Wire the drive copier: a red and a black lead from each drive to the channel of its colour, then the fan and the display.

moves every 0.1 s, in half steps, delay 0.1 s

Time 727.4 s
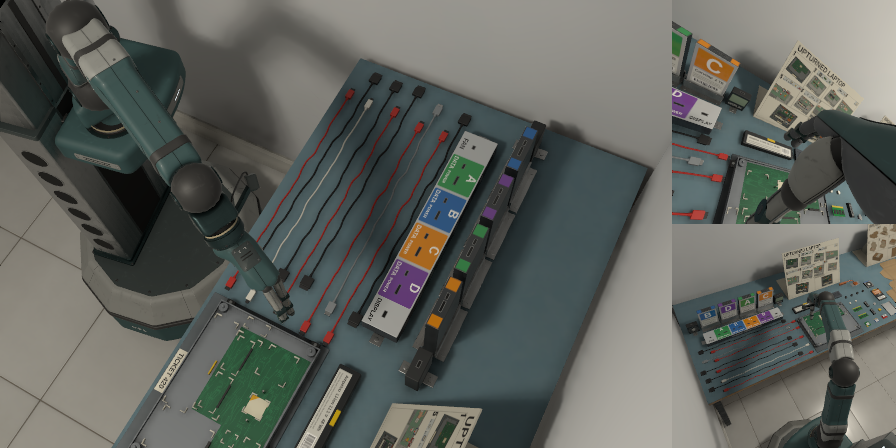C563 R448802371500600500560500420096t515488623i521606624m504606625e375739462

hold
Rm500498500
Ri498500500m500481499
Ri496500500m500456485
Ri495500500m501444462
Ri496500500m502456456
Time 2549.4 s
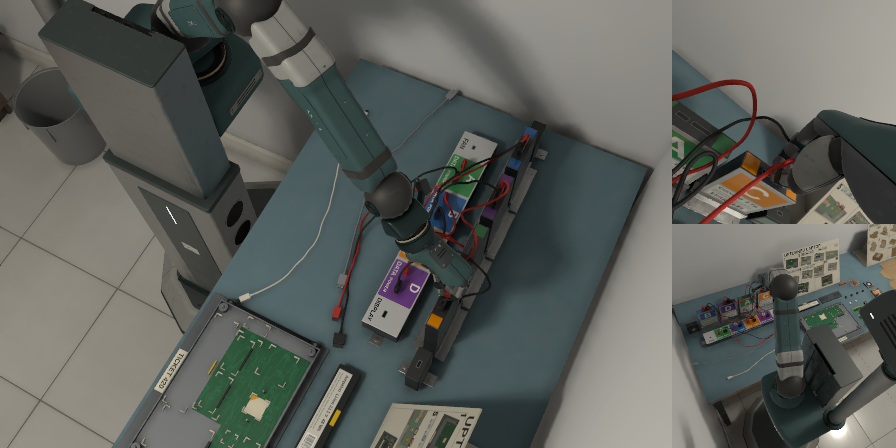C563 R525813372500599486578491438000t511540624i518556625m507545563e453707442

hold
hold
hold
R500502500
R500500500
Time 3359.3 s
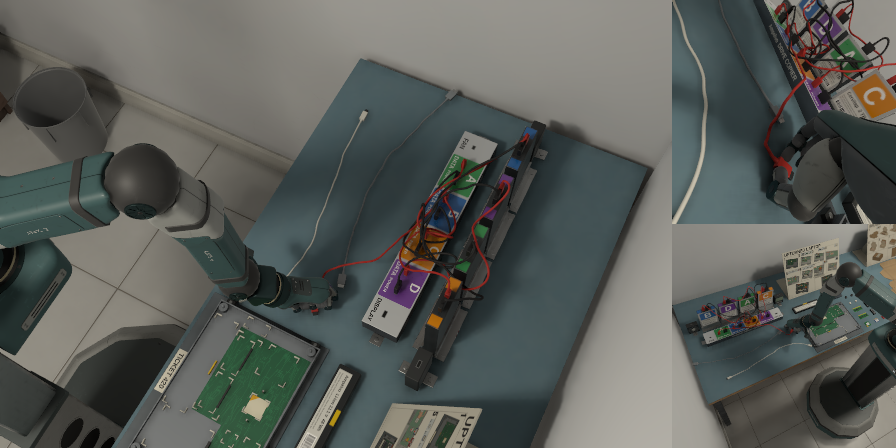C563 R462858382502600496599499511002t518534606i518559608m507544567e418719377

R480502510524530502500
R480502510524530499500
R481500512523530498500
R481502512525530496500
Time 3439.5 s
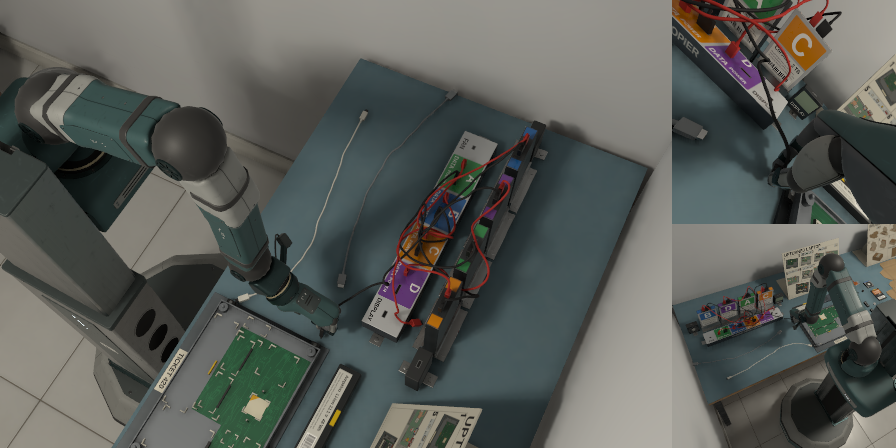C563 R469850370504600493588493453000t513537626i517555627m506545563e435711386

Rt502510497i500491497m500499502
R499500498m500499502
R499500498m500499502
Rt503510497m500500502
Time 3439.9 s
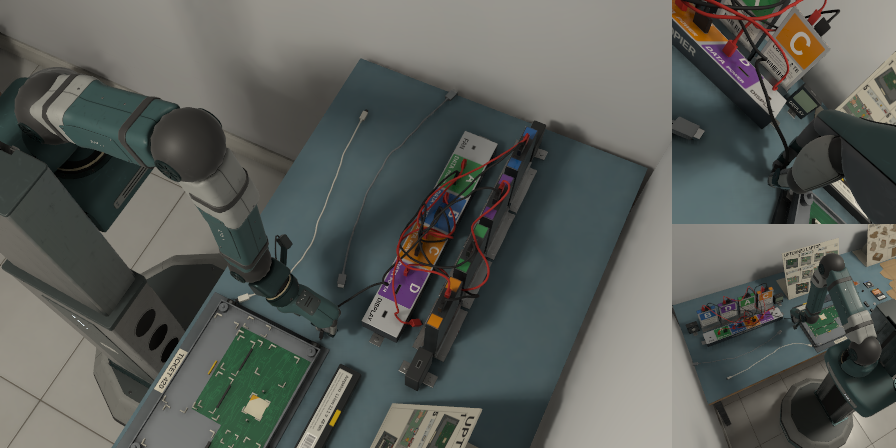C563 R469850369504600493588493452000t512535626i516553626m506544565e435711386

hold
hold
Rm500500501
R499498498
Ri501494498
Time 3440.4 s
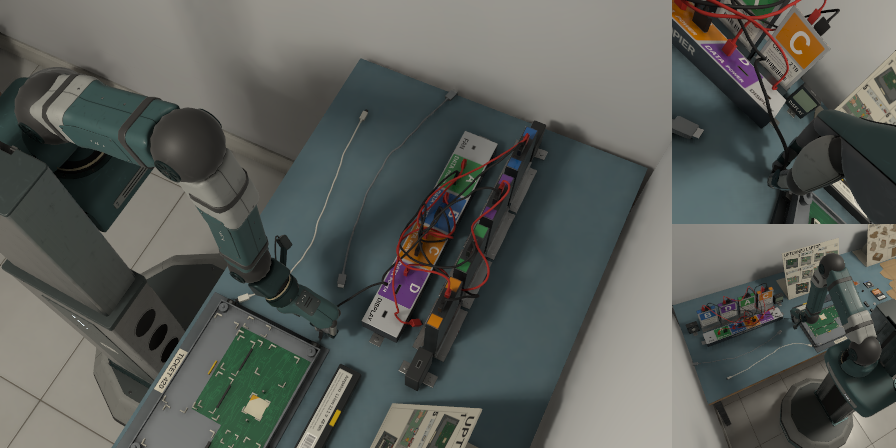C563 R468850369504600493588493452000t513535626i516552626m506544568e435711386

R499500498
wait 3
R499498498
hold
R499500498498498501500
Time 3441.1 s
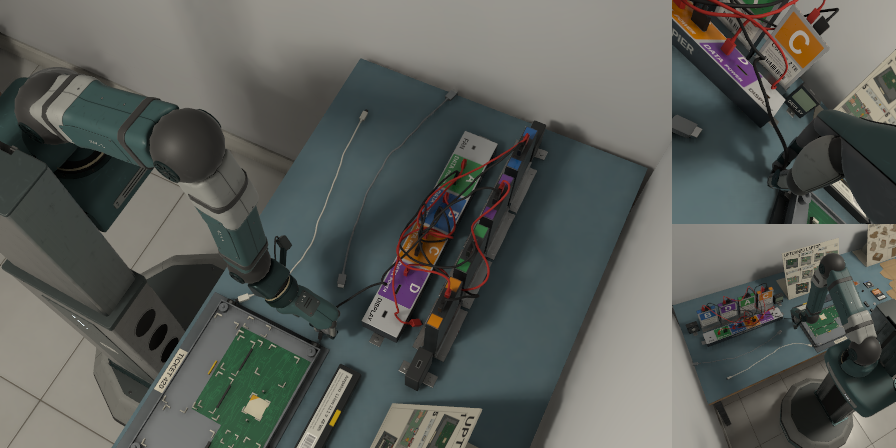C563 R468850368504600492587493452000t513534626i517552626m506544568e435711386

R499500498
R499500498500500500500
hold
hold
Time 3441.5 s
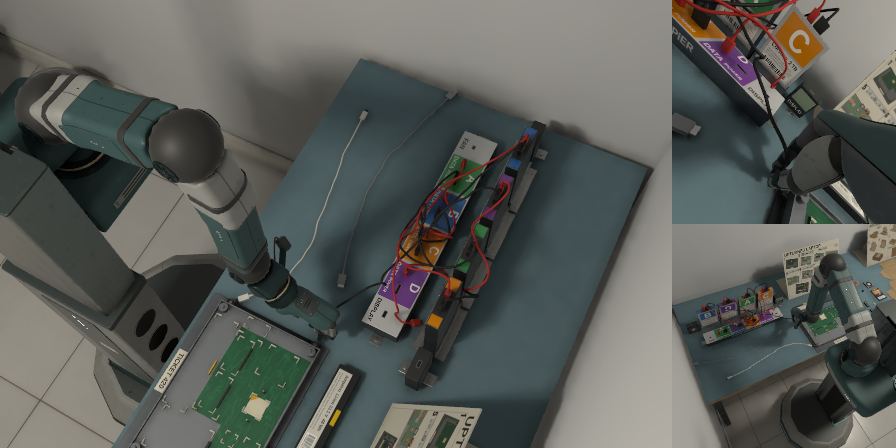C563 R468850368503600492588493452000t513535626i517552626m506544568e435711385

hold
R499500498
hold
R499500498
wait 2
R499498498500500500500
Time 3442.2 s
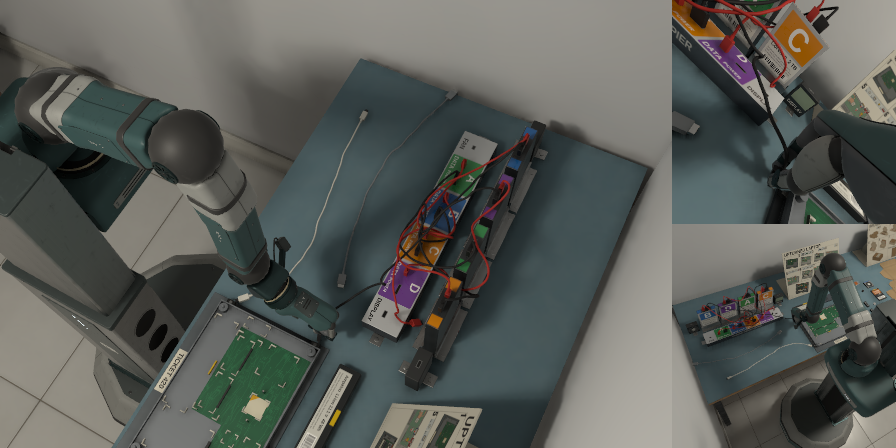C563 R468850367503600492588493452000t513535626i517552626m506544568e434711385

hold
R499500498
R499500498
R497500497
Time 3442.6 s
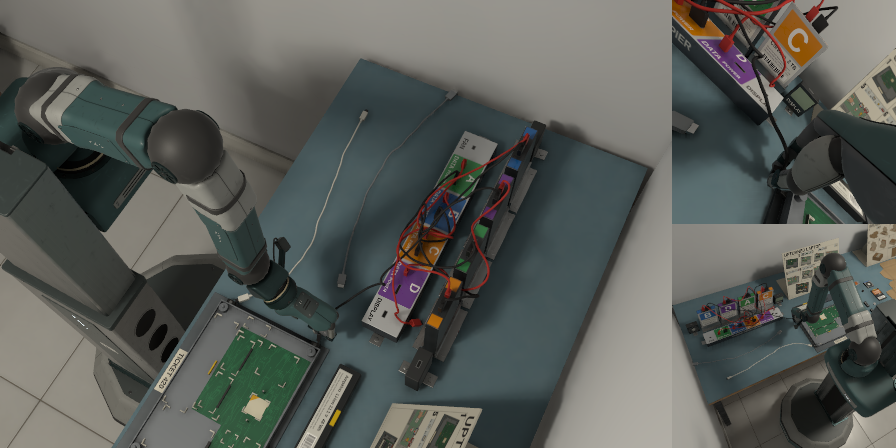C563 R468850367503600492588493452000t513534626i517552626m506544568e434711385

hold
hold
hold
hold
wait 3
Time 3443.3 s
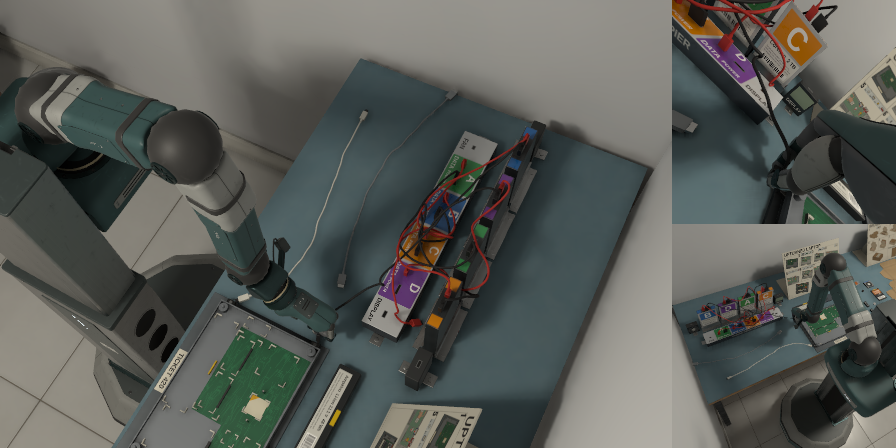C563 R467850367503600492587493452000t513534626i517552626m506544568e434711385

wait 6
R500500500
hold
hold
hold
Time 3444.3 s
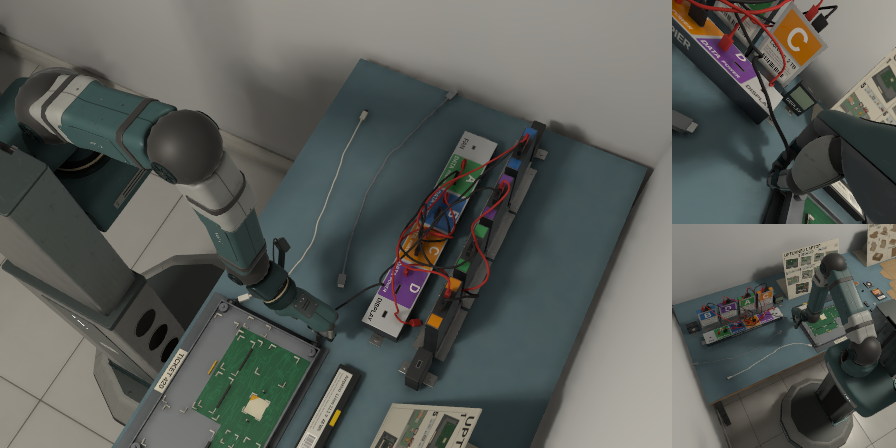C563 R467850367503600492588493452000t513534626i517552626m506544568e434711385

hold
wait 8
R499500498
R497500497
R497498497498500501500
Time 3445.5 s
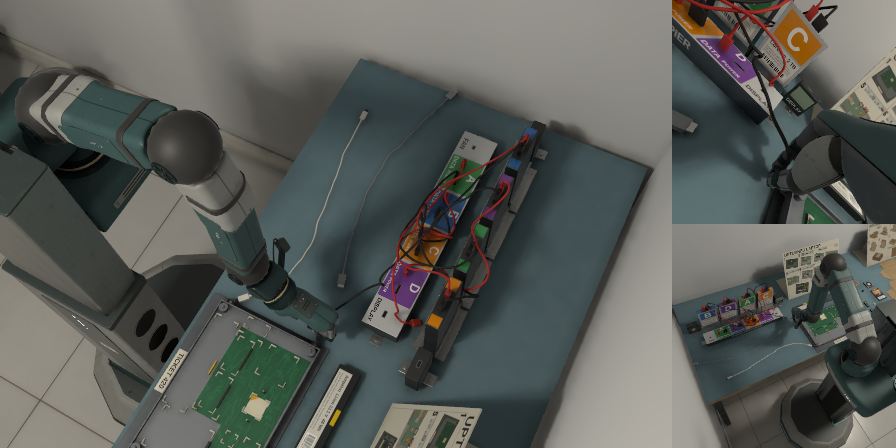C563 R467850367503600492587493452000t514534626i517552626m506544568e434711385

hold
R499500498
hold
hold
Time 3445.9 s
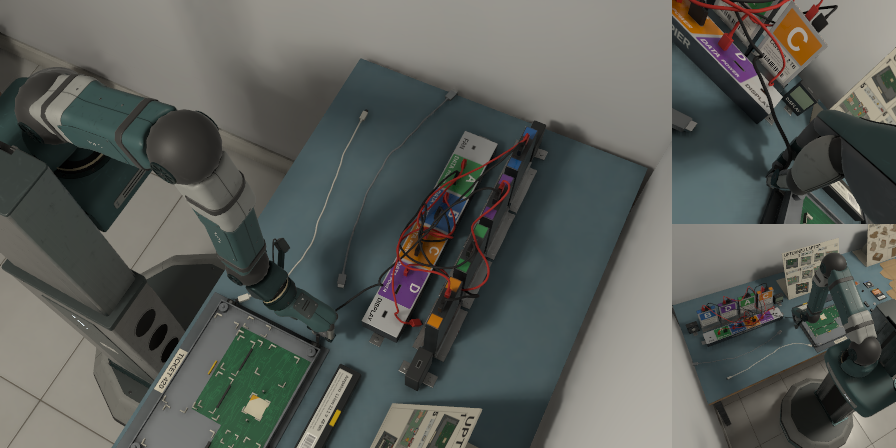C563 R467850367503600491588493452000t514534626i517552626m506544568e434711385

R499500496
hold
R497500497
hold
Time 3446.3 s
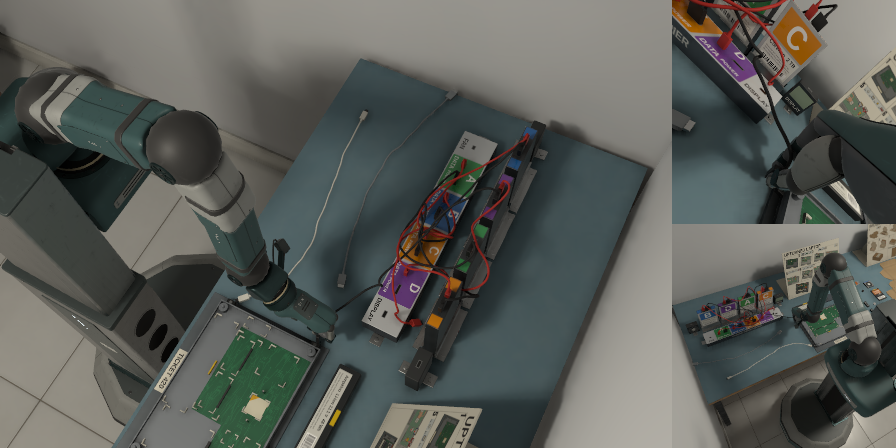C563 R467850366503600491588493452000t514534626i517552626m506544568e434711384

R497498497
hold
R499500498
hold
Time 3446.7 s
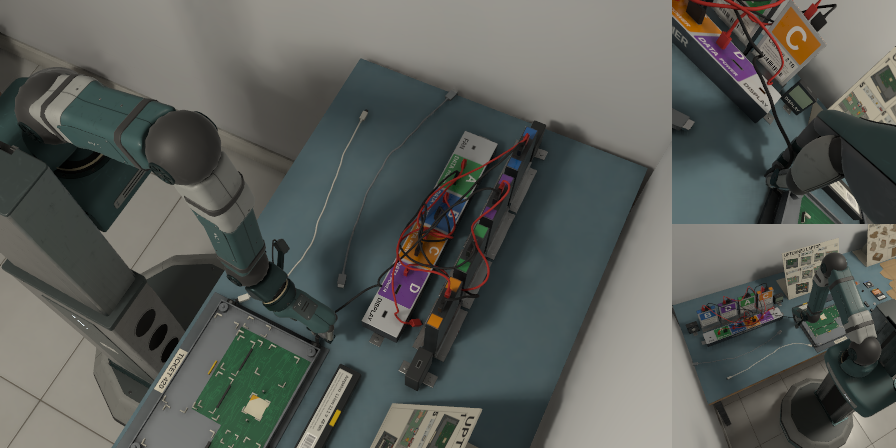C563 R467849366503600491588493452000t515534626i517552626m506544568e434711384

hold
Rt500511497
R497500497
hold
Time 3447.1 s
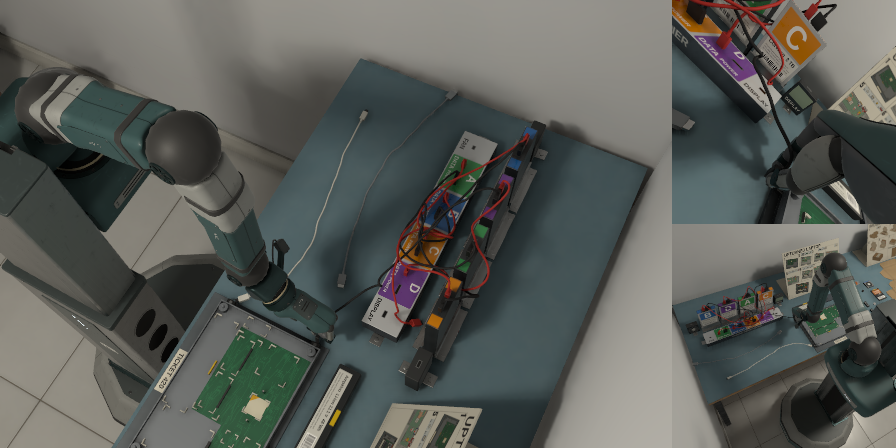C563 R467849366503600491588493452000t515534626i517552626m506544568e434711384

R497500497
R497500497
hold
hold
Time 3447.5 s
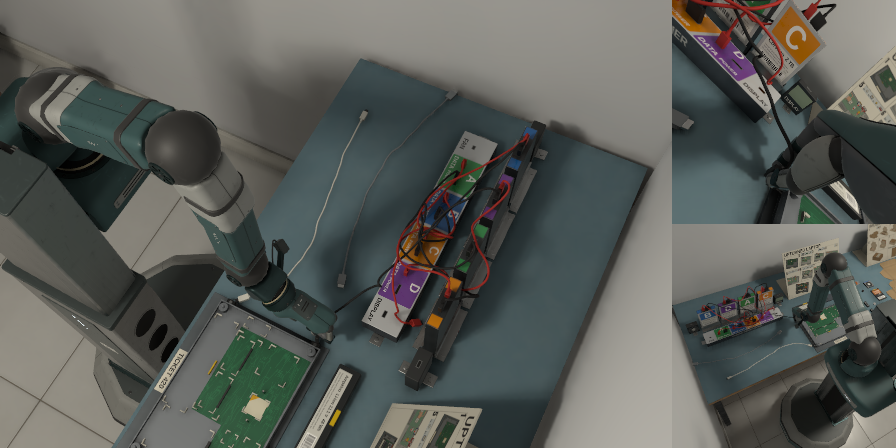C563 R467849366503600491588493452000t515534626i517552626m506544568e434710384

hold
R499500496
R498500494
R496500495497500500500
R496500495
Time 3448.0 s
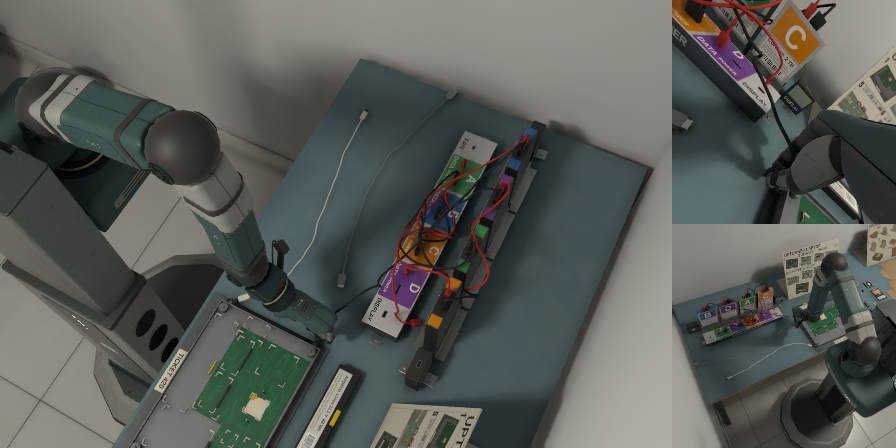C563 R467849365502600491588493452000t515534626i517552626m506544568e433710384

hold
hold
hold
R499502498t501515496i502490497
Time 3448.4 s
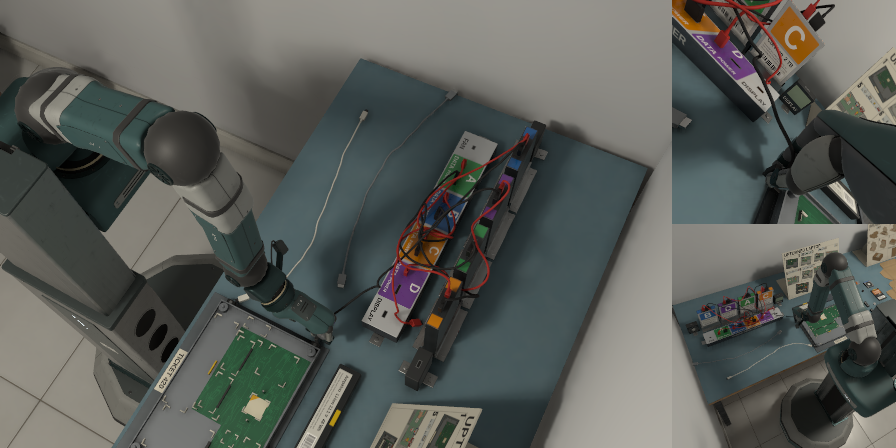C563 R467849365503599490588493452000t515534626i517552626m506544568e433710384

R499502498500500500500t501517495i502489496m500500498
Rm500500497
hold
R500500500m500500497
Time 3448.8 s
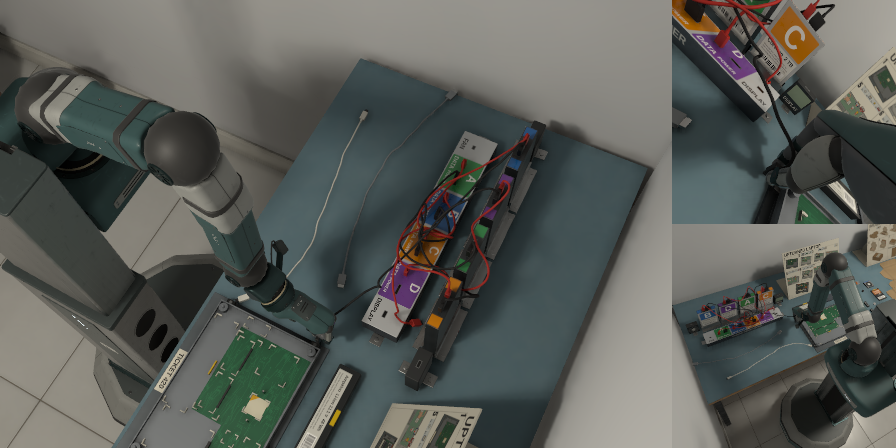C563 R467849365503599490588493452000t516536626i517554626m506544565e433710384

hold
hold
hold
hold
R508498517504500499500
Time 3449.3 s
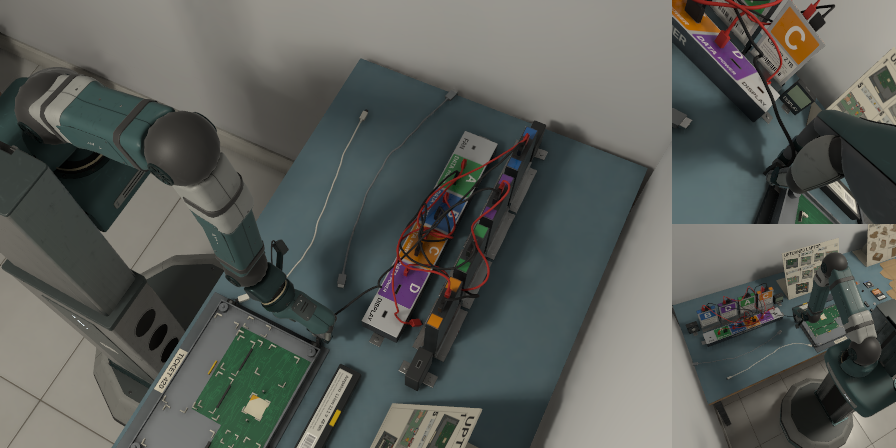C563 R467849365503599490588493452000t516536625i517554626m506544563e433710384

R518492532506500498500
R519472536507498497500
R515454529505500496500
R509464518503500497500
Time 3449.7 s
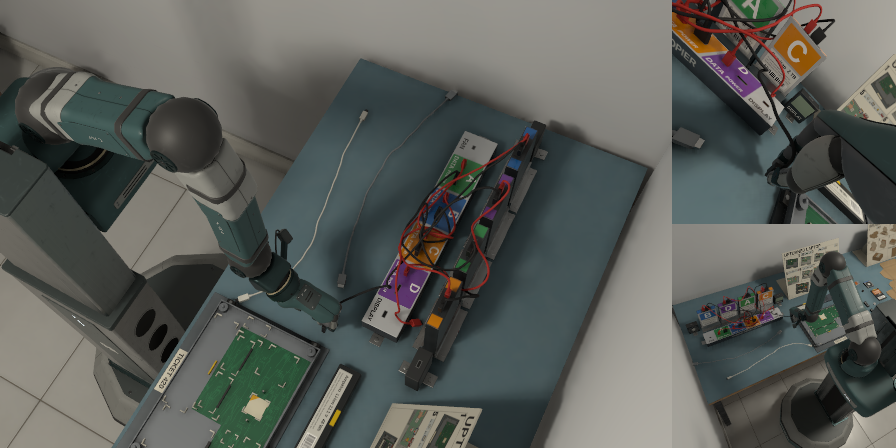C563 R470844372505600494588493452000t514537625i517554626m506544563e434705389

hold
hold
hold
R491522489498500501500
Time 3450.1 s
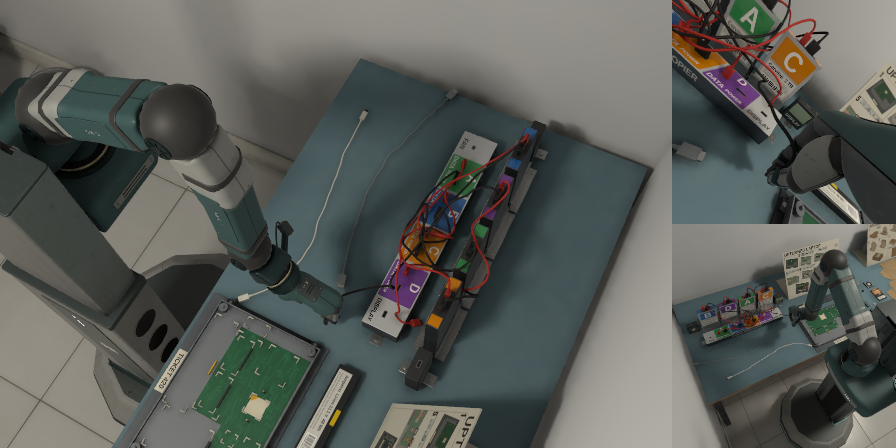C563 R471842373505600495588493452000t514537625i517554626m506544563e433704390

R484540477495500504500
R483540473494500502500
R487528477496500501500
R490514488
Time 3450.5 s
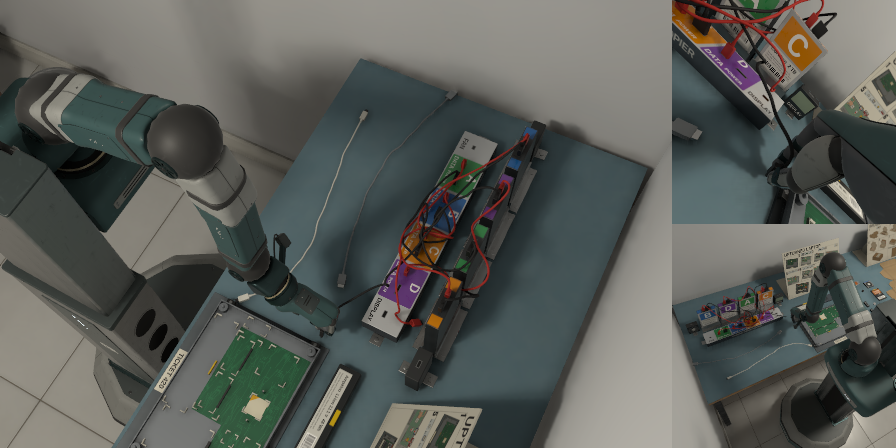C563 R468849368504600492588493453000t514537625i517554626m506544563e434711385

R495504494498500501500
hold
hold
R499498496
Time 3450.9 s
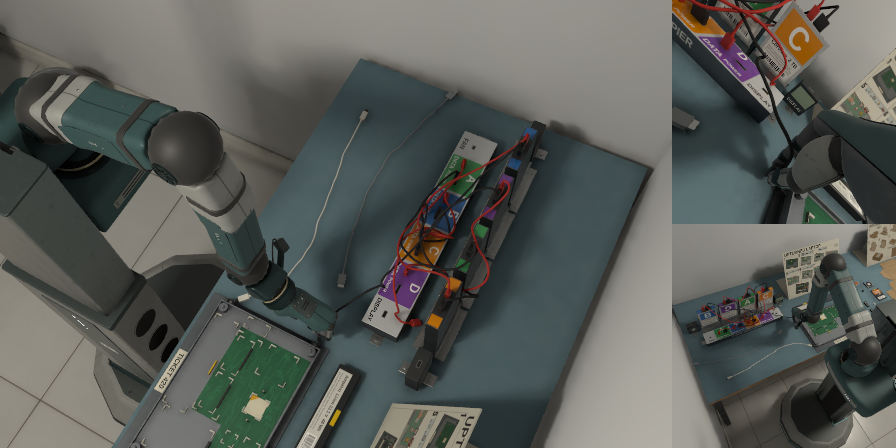C563 R467850367503600491588493453000t514537625i517554626m506544563e434711385

R499498493t502512496i501488496m500501500
R499498493t502511497i501489497
R498500494500500500500i501490497m500500501
R496500495t501510497m500500502
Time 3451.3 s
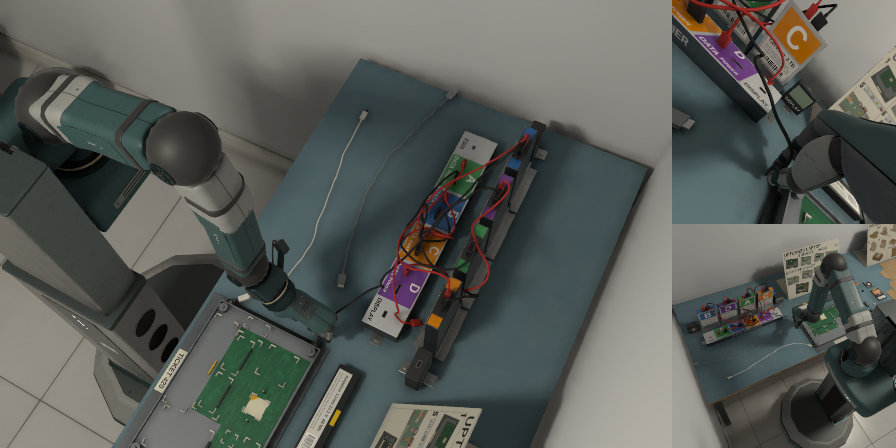C563 R467850366503600491588493452000t515536626i516554626m506545563e434711384

R496502495500500500500i501491497
Rm500500502
Rt500510497i501492497
R496502498500500500500m500499502
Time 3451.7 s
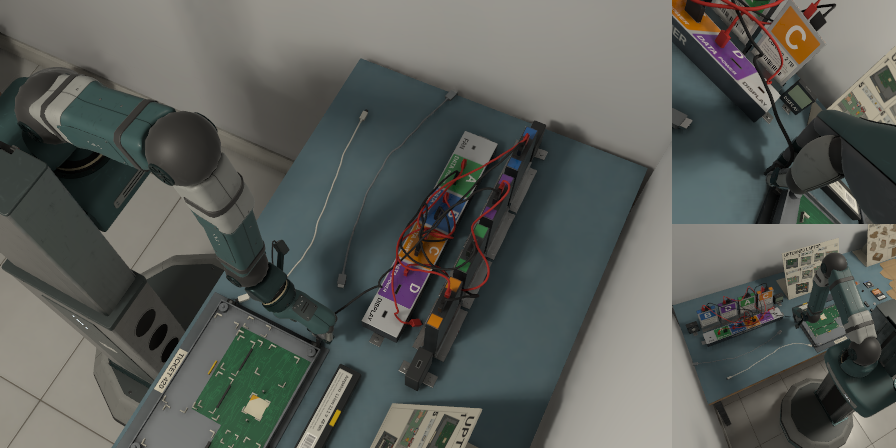C563 R467849365503599490588493452000t515535626i516553626m506545566e434711384

Ri501493498
R496504498
hold
Rt500510498i501493498m500500501
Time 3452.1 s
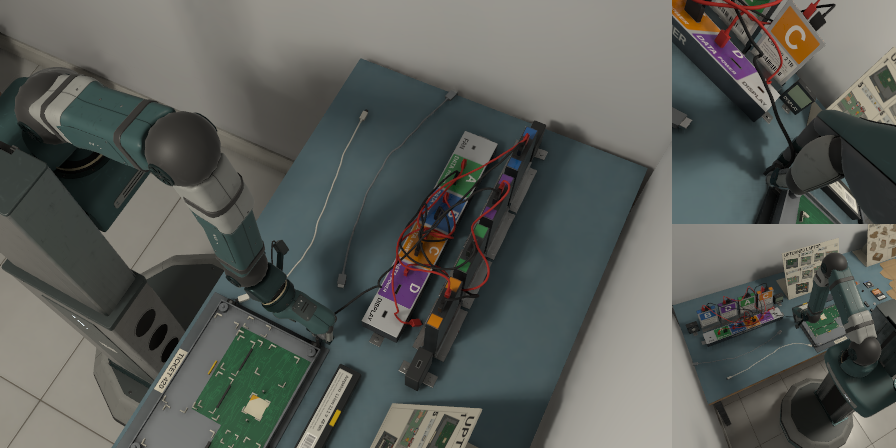C563 R467849365503599490588493452000t515535626i516553626m506544567e433711384

R497502497i501493498
Rt500509498m500500501
Ri501494498m500500501
Rm500500501
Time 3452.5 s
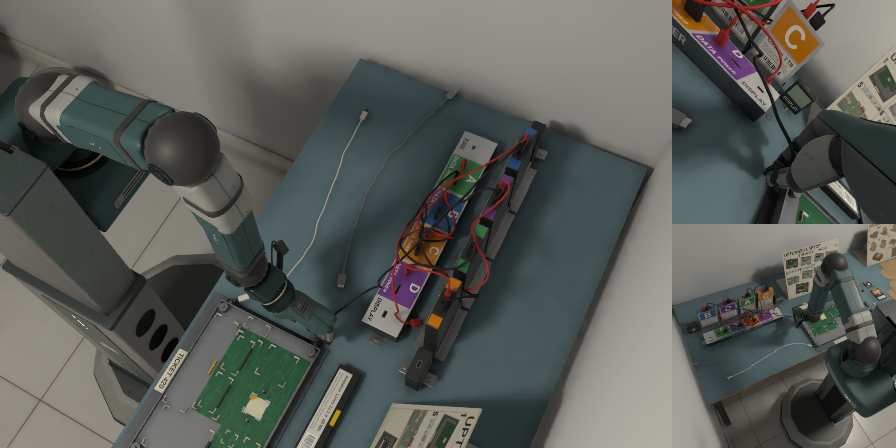C563 R467849365503599490588493452000t516535626i516553626m506544568e433711384

Rm500500501
Rm500500501
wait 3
Rm500500501
R496502495
hold
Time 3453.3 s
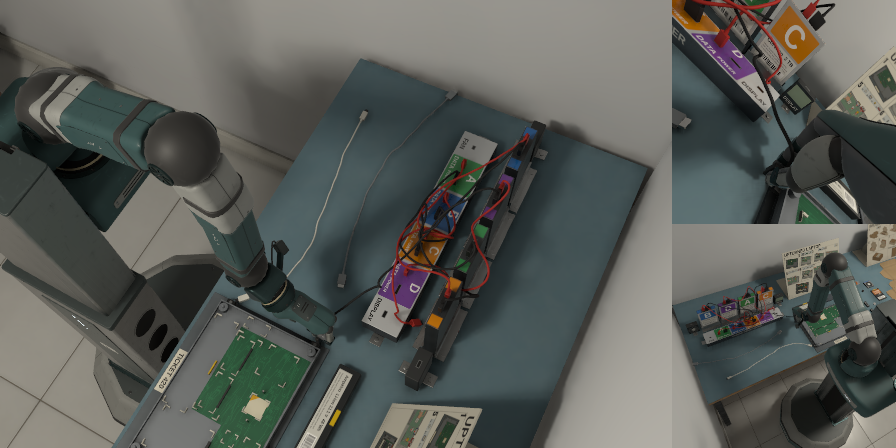C563 R467849365503599490587493452000t516535626i517553626m506544570e433711384

hold
hold
hold
R495502497498500501500
hold
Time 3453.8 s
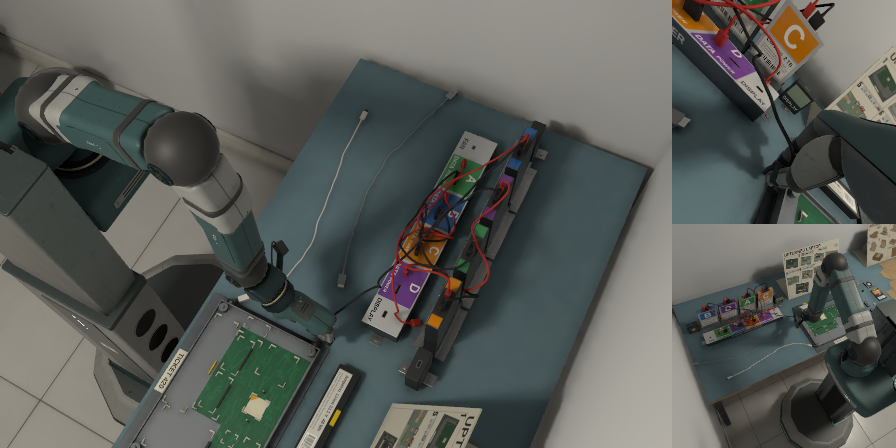C563 R466849365503599490588493452000t516535626i517553626m506544570e433710384

hold
R496502495
hold
hold
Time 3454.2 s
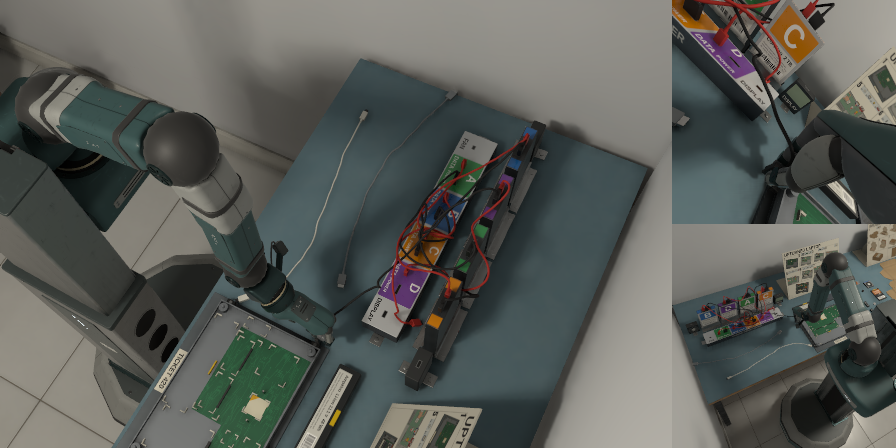C563 R466849365503599490588493452000t517535626i517553626m506544570e433710384

hold
hold
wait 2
R496502495
hold
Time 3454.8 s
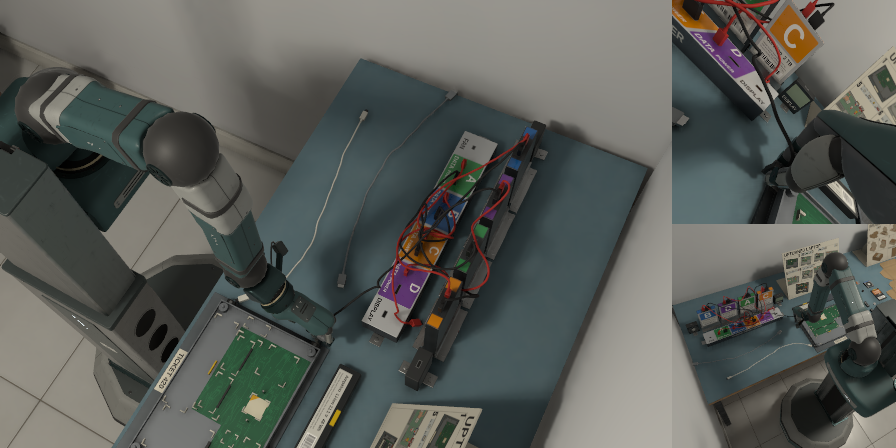C563 R466849364503599490588493452000t517535626i517553626m506544570e433710383

hold
R496502498
hold
Rt498511497i501493498
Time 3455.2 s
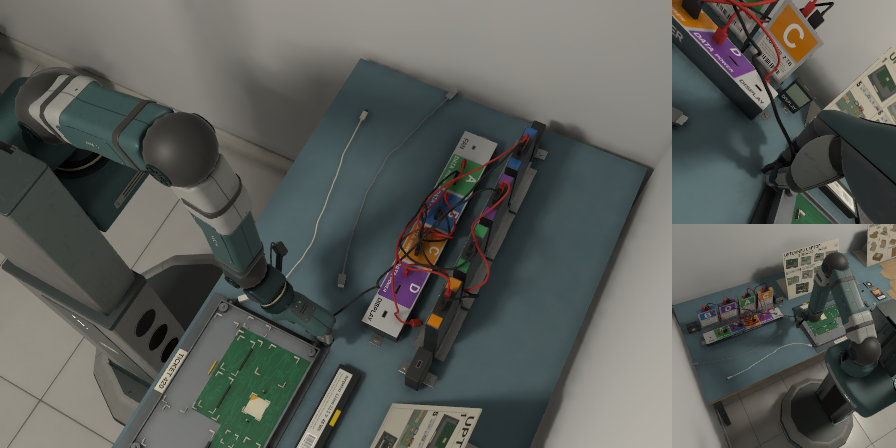C563 R466849364502599490588493452000t517535626i517553626m506544570e433710383

Rt499515495i502489496m500500499
R497502500t499519494i502485495m500500497
hold
Rm500500497
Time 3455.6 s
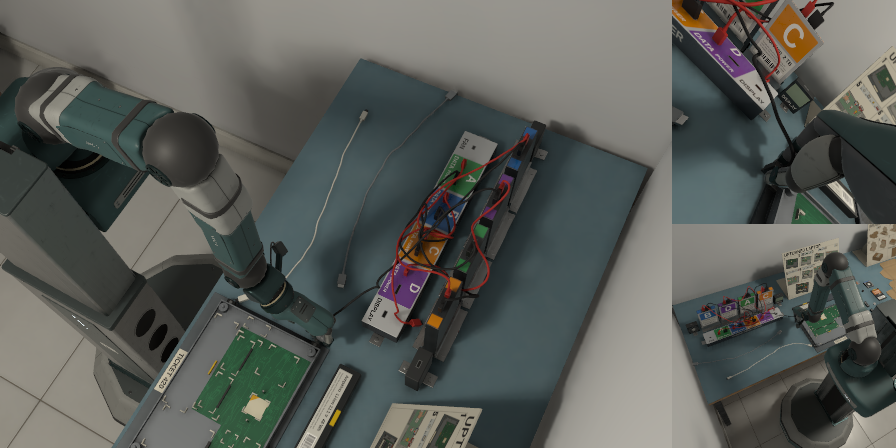C563 R466849364503599490588493452000t517536626i516553626m506544568e433710383

Rm500500497
hold
R499502498m500500497
hold
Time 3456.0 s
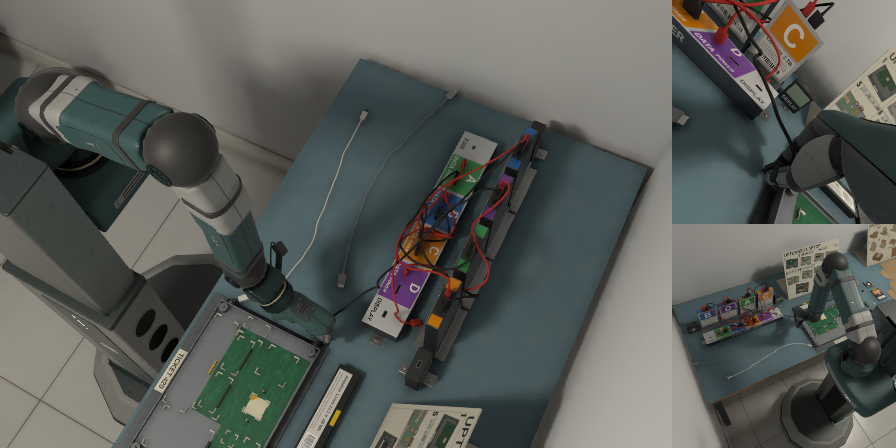C563 R466849364502599490588493452000t517536626i516553626m506544565e433710383

hold
Rm500501499
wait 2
R497500500500500500500
hold
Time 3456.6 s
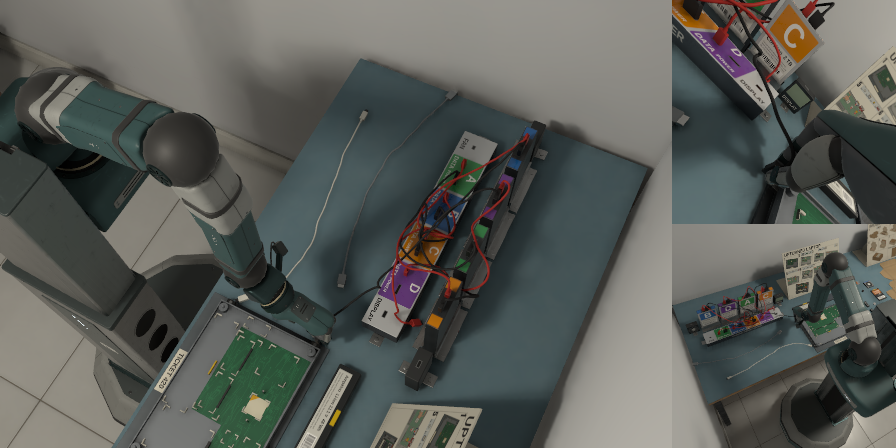C563 R466849365502599490588493452000t517536626i516553626m506545563e433710384

R499502498
hold
hold
hold
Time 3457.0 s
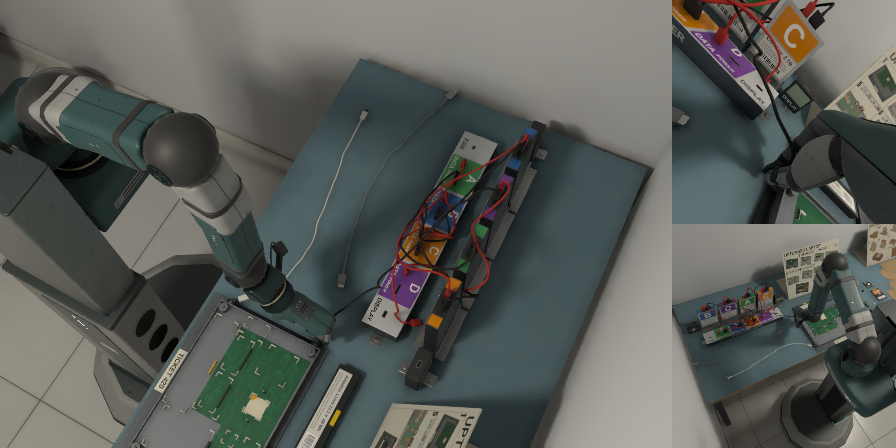C563 R466849365503599490588493452000t517536626i516553626m506545563e433710384

hold
R503496507502500499500
R507492515503500497500
R506494513
